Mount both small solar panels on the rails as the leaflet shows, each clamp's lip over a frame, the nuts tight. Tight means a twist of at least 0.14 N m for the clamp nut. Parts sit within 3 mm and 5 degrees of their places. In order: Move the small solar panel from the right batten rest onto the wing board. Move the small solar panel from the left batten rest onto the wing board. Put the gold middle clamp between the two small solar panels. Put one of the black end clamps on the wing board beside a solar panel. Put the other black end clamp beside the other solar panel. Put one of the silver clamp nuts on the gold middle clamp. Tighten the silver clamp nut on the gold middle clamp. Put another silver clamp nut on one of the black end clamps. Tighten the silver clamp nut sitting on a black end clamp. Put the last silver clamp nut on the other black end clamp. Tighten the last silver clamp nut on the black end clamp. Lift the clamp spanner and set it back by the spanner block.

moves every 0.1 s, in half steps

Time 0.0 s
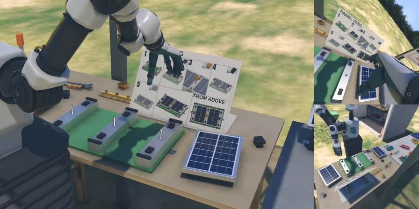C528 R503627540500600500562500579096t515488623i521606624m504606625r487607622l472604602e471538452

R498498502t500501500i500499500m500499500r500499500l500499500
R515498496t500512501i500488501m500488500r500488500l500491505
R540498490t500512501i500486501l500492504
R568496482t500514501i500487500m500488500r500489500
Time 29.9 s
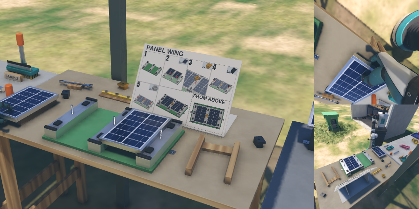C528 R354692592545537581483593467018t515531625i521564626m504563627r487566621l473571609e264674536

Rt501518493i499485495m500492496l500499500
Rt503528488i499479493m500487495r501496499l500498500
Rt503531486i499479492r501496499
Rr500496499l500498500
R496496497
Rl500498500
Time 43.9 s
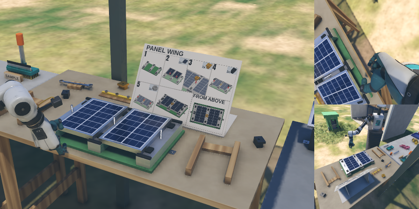C528 R425674519526551582524579443026t516518609i516576611m506543573r490540565l479539559e329654480

R502488462472476483500t500501499i500498498m500500499r499500500l500501500
R502486460472476485500t500498499i500502497m500500501r500500501l500500501
R503486458472476485500t500503499i500499500m500500499r500500499l500500499
R503486458470476485500t500498499i500502499m500500501r500500501l500500501
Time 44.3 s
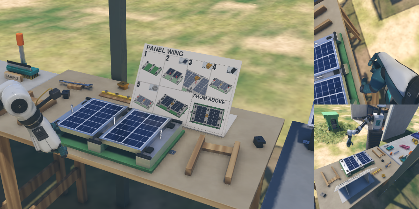C528 R426673512519562576540566436027t516518608i516577608m506543574r490540566l479539559e329653478

R502486460470476487500
R502486460469474489500r500500501
R501486458469474489500
R499488457469476491500
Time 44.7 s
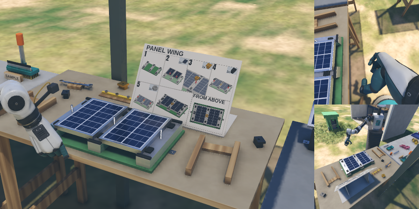C528 R427671502512577563558546432030t516516607i516578607m506543574r490540566l478539560e330651476

R499486457469476491500
R499486457469476493500
R499486455469476493500
R497488455466476495500
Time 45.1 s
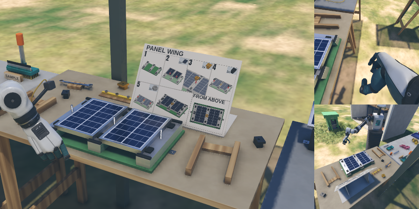C528 R427670492507588546571528435030t516516607i516578607m506543574r490540566l478539560e330650474

R497488455466476495500
R497488455466476497500
R497488455468476499500
R495488455468478499500
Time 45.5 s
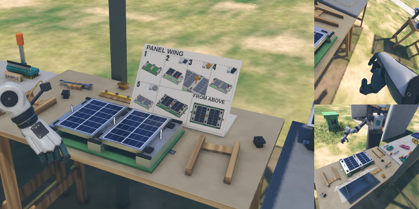C528 R427669483502597526581513443030t516516607i516578607m506543574r490540566l478539560e330649472

R495488455468478499500
R495488455465478501500
R494488459469480501500
R495490469476484500500
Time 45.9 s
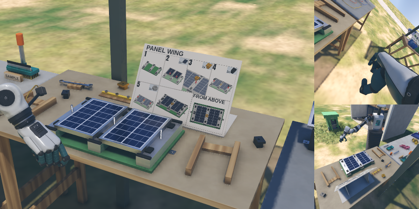C528 R426667473500600505589503454030t516516607i516578607m506543574r490540566l478539560e329648470

R495492479484490499500
hold
hold
hold
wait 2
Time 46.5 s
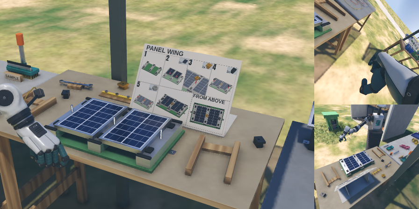C528 R426667471500600500590500456030t516516607i516578607m506543574r490540566l478539560e329648469

B500498503
B500494510
B500489519
B500485527
